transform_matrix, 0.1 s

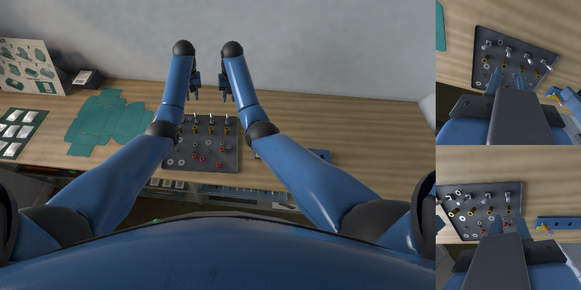R 667 -61 214, 0 0 -100, 7 -100 0, 30. L 679 108 213, 0 0 -100, 6 -100 0, 30. Base. Camera 95 -1 829, 47 -1 -88, -2 -100 0
right matrix: 0.998 0.066 -0.003 0.667 0.066 -0.998 -0.004 -0.061 -0.003 0.004 -1.000 0.214; gripper: 0.030
left matrix: 0.998 0.060 -0.001 0.679 0.060 -0.998 0.000 0.108 -0.001 0.000 -1.000 0.213; gripper: 0.030
base: 0.000 0.000 0.000

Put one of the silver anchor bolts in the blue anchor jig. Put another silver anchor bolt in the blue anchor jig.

right matrix: 0.998 0.066 -0.003 0.667 0.066 -0.998 -0.005 -0.061 -0.003 0.004 -1.000 0.194
left matrix: 0.998 0.060 0.000 0.680 0.060 -0.998 0.000 0.108 0.000 0.000 -1.000 0.193
